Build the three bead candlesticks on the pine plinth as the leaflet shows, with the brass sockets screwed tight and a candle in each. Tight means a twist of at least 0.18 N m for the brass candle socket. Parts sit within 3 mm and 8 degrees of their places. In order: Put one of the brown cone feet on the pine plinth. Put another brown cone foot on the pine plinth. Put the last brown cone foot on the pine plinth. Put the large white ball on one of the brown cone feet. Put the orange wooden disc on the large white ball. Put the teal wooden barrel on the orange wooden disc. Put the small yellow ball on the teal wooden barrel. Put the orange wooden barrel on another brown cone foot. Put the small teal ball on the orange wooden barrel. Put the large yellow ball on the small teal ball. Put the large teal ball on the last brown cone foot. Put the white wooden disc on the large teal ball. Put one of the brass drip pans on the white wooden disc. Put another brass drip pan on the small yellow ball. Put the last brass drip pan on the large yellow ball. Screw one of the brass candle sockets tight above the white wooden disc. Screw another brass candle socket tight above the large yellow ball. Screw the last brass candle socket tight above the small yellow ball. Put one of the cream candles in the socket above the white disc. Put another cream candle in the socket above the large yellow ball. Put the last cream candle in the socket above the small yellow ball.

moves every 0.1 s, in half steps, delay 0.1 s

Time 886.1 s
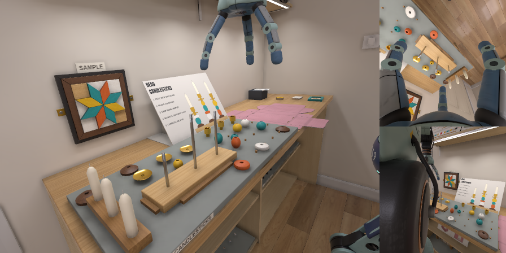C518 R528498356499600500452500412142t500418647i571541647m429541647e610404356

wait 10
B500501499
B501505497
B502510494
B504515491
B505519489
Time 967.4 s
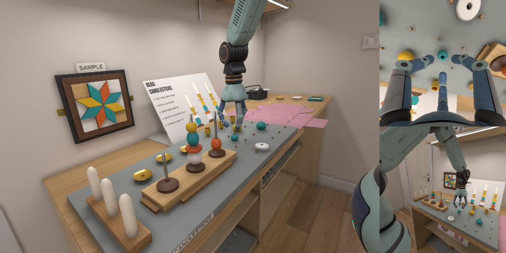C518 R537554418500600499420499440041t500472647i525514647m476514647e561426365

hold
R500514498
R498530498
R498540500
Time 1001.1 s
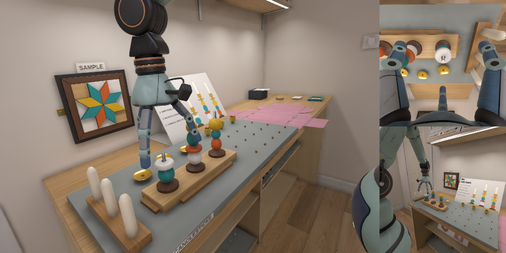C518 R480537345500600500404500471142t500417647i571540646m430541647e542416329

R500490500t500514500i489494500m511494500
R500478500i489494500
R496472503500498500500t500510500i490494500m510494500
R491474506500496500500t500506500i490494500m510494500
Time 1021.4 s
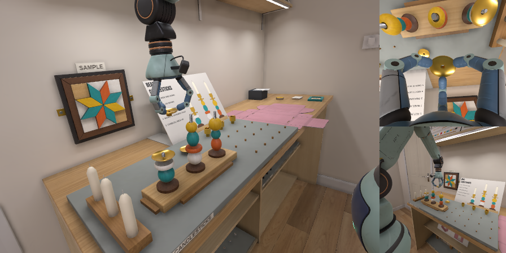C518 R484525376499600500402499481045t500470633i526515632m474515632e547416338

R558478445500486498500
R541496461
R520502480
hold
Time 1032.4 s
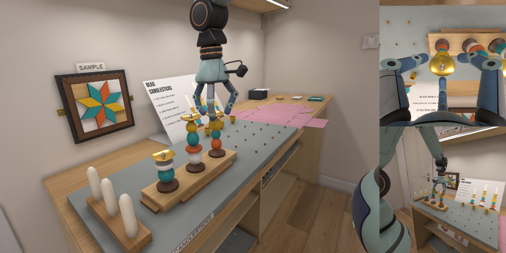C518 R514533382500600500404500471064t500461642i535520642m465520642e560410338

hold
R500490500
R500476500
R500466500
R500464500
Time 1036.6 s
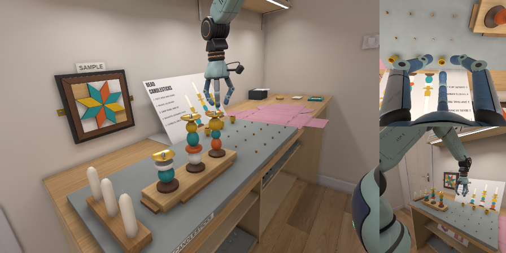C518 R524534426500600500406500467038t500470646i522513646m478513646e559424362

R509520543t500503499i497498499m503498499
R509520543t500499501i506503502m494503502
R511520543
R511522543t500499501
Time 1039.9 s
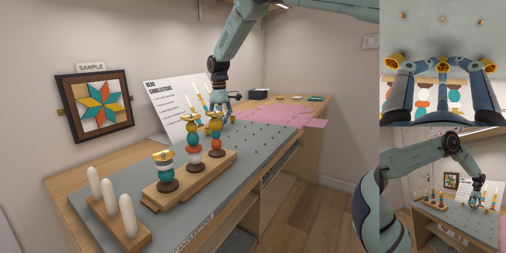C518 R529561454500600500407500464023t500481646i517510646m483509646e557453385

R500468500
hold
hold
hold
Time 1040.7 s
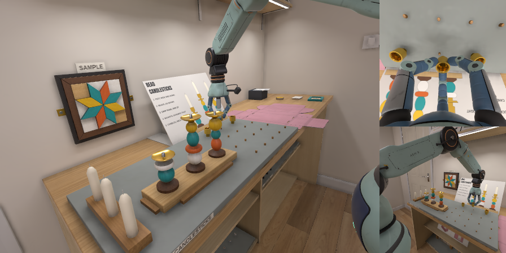C518 R526554451500600500407500463023t500481646i517510646m483509646e557449383

R434466428500462500500
R429464423500448500500
R431464420498438500500
R432462418498434500500
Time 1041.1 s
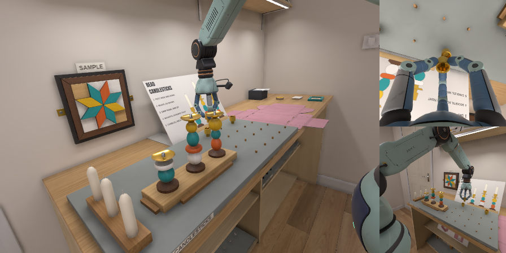C518 R512547435500600501423501436023t500481646i517510646m483509646e551439373

R434462416498436500500
R440464414498436500500
R444464414498436500500
R445462409498434500500
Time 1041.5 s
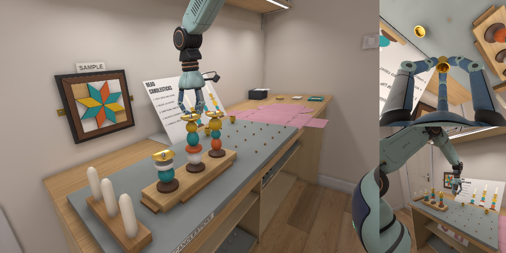C518 R499539416500600500463500407023t500481646i517510646m483509646e547431362

R451462408498436500500
R456462407498436500500
R462464404498436500500
R467464401498436500500
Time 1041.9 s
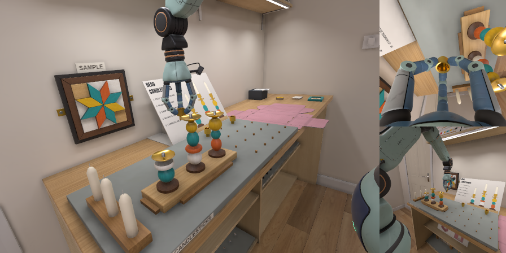C518 R488530396500600500512500401023t500481646i517510646m483509646e545423350

R474464401498436500500
R479464396498436500500i486491492m515493492
R484468393498436500500
R488474392498434500500
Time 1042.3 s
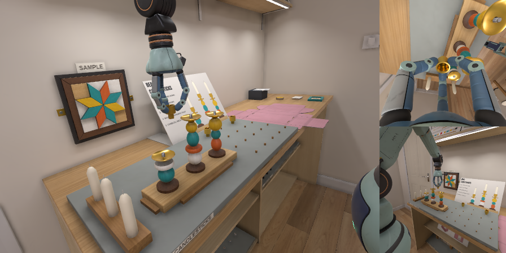C518 R483523373500600500557500418023t500481646i517510646m484509646e547416338

R489488394498438500500
R490514402498448500500
R490540412498460500500
R493554444498476500500
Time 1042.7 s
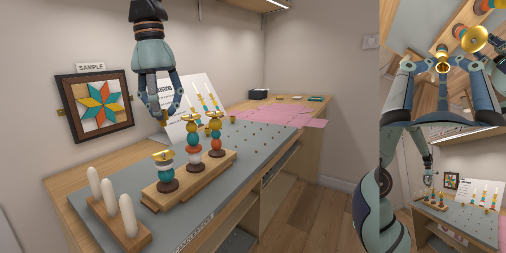C518 R481523351500600500586500450023t500481646i518509646m484510645e550412329

R497554474498490500500
R501534494
R502510500500500500500
hold
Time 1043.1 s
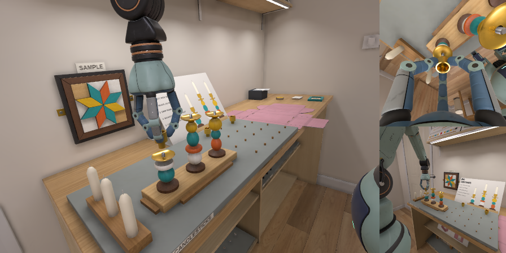C518 R480532345500600500590500457023t500481646i518509646m484510645e545414328

hold
R498510500
R498518500
R498520500
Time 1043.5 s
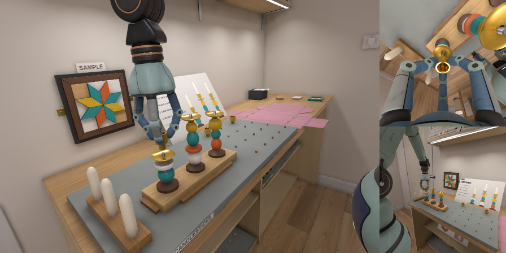C518 R480533345501600500590499457023t500481646i518509646m484510645e544414328

R498518500500508502500
R500512500500548502500
R500506500500594500500
R500502500500614500500m514491493
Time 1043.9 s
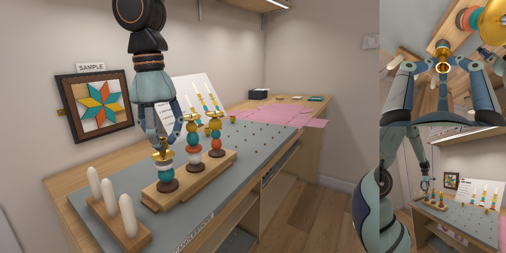C518 R480536345500600500576500435023t500481645i518509646m484510645e543416328

R500502500500618500500
R500504500500618498500
R500504500500618498500i485493493
R500504500502620500500
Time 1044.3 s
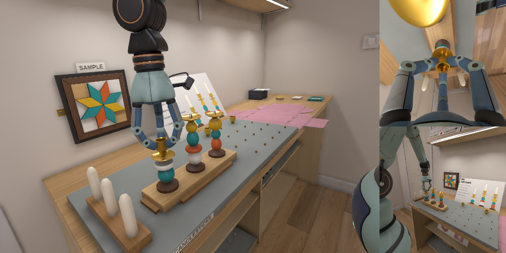C518 R480536345500600500498500400023t500481646i518509645m484510645e543416328

R500504500502618500500
R500504500500618500500
R500504500500618500500
R500504498500618498500
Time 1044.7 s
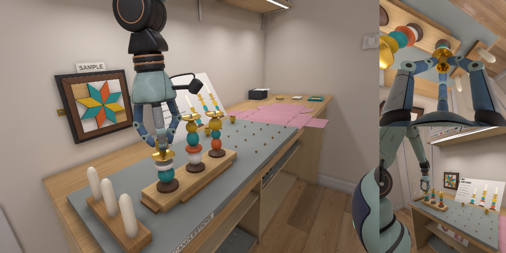C518 R480536345499600501421500439023t500480646i518509645m484510645e543416328

R500504498500616498500i485494493m513491492
R500504498500616500500
R500504498500618500500
R498504500500618500500
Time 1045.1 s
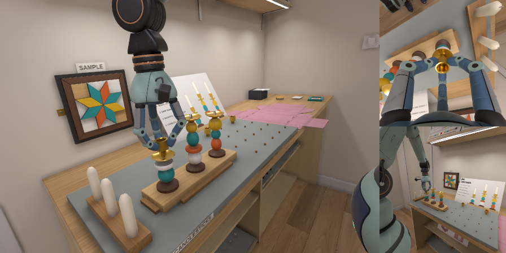C518 R480536345500600500403500523023t500480646i517510645m483509645e543416328

R498504500500620500500
R498502498500618500500i487492494m515492493
R498502498500620500500
R498504498502616500500
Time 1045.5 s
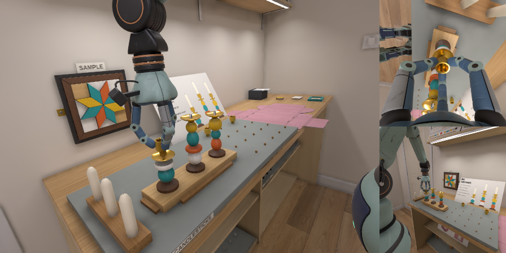C518 R480536345500600500457500591023t500480645i517510645m483509645e542416328

R498504500502618500500
R498504500500616500500
R498504500500618500500
R498504498500620500500
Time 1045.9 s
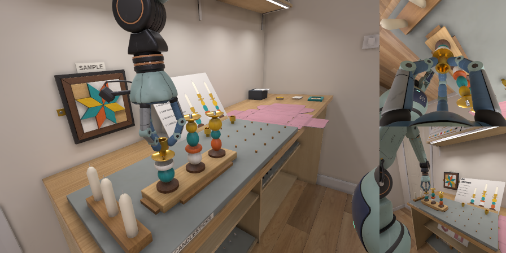C518 R480536345500600500543500590023t500481645i517510645m483509645e542416328

R498504498502618500500
R498504500502620500500
R498504500500610500500t500507497i490494495m512493494
R498502500500568500500t500502499i496498498m504498498
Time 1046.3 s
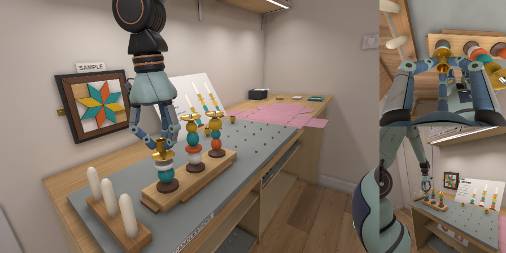C518 R480536345500600500597500523023t500481645i517510645m483509645e542416328

R498502500500526500500t500499500i501501500m499500500
R498500500t500497500i502501500m498501500
R500500500500492500500t500498500
R500500500500448500500m499500500
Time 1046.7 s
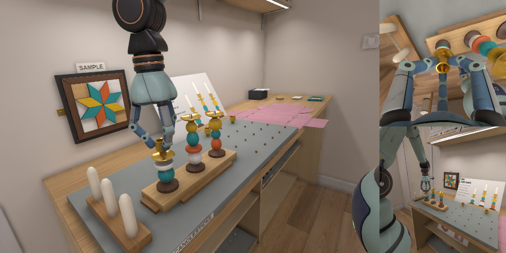C518 R480536345500600500600500503027t500479645i519511646m481511646e543416328

R500500500500404500500
R500500500500386500500
R500500500498384500500
R500500500498382500500
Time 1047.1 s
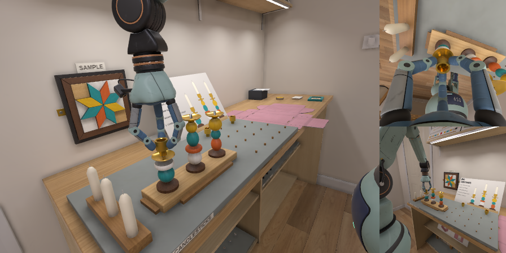C518 R480536345500600500575500566028t500478645i519511646m481511646e543416328

R498500500500382500500
R498500500500382500500i500501500m500501500
R500500500498382500500
R500500500498380500500
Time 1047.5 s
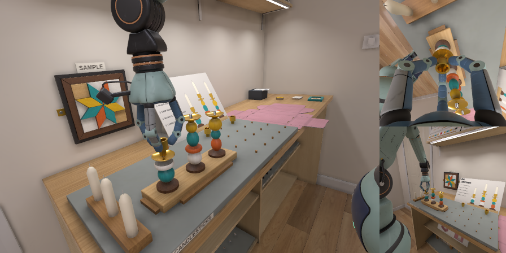C518 R480536345500600500495500600029t500478645i519511646m480511646e542416328

R500500500498382500500
R500500500500384500500
R500500500500384500500
R500500500498382500500
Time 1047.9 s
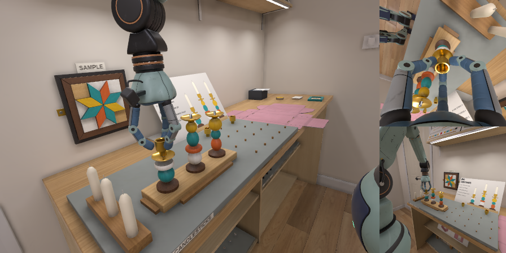C518 R480536345500600500419500559029t500478645i519512646m480512646e542416328

R500500500498380500500
R500500500500382500500
R500500500500382500500
R500500500498382500500
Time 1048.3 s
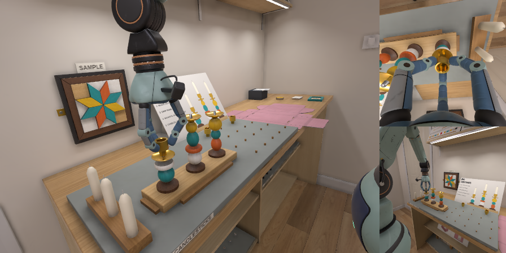C518 R480536345500600500403500474029t500478645i519512646m480512646e542416328

R500500500498380500500
R500500500500382500500
R500500500500384502500
R500500500498384500500
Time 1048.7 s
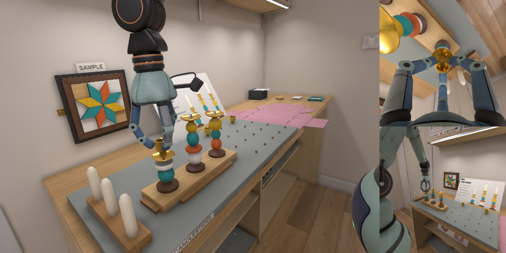C518 R480536345500600500460500408029t500478645i519512646m480512646e543416328

R500500500500380500500
R500500500500382500500
R500500500500382500500t500499500i501500500m499500500
R500500500498382500500t500498501
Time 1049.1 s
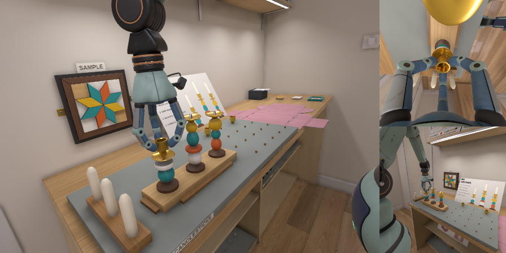C518 R480536345500600500548500412029t500478645i520512646m480512646e543416328

R500500500498392500500t500502501i498498501m503498501
R500502500500434502500m503498501
R500502500500476502500t500504501i497498501
R500502500500496500500t500505500i499500500m505497500
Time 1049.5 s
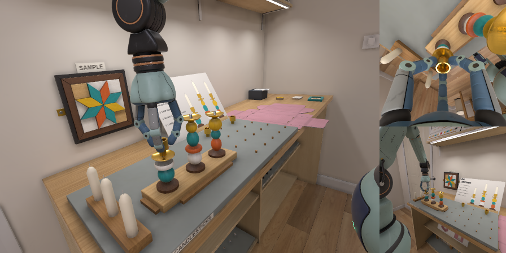C518 R480536345500600500590500457027t500479646i519511647m482511647e542416328

Rt500501499i498499499m502499499
Rt500505497i492495496m508496496
R500500500t500509495i486492493m513492492
R500500500500508500500t500509496i487493494m512493494
R500500500500550500500
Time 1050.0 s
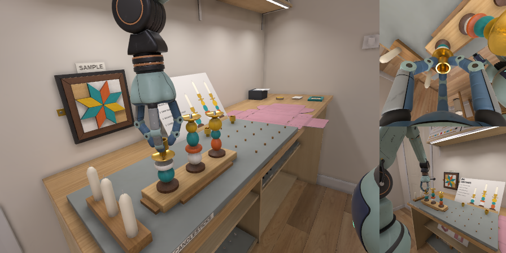C518 R480537345500600500590500457024t500480646i518510646m483510646e542416328

R500500500500594500500
R500500500500614500500m512493494
R500500500502618500500t500510496i486492493m513492493
R500500500502620500500t500512495i484492492m515491492
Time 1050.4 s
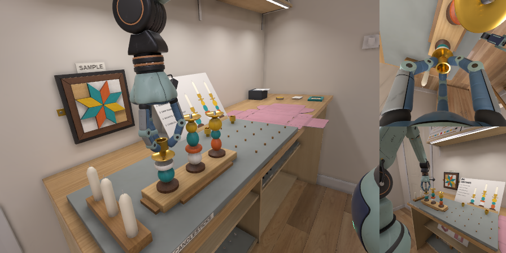C518 R480537345500600500552500415023t500481646i518510646m484510646e542416328

R500500500500618500500i483491492
R500502500500618500500
R500502500500618498500
R500500500500618498500
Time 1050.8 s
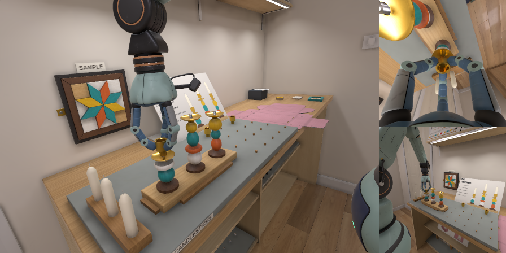C518 R480537345500600500465500406023t500481646i518509646m484509646e542416328

R500500500500618500500
R500500498502620500500
R500500498500618500500
R500502500500618500500
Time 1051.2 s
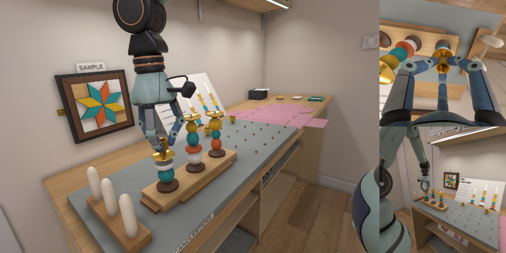C518 R480537345500600500405500469023t500480646i517509646m483509646e542416328

R500502500500616500500
R500500498500618500500
R498500498500618500500
R498502498502620500500
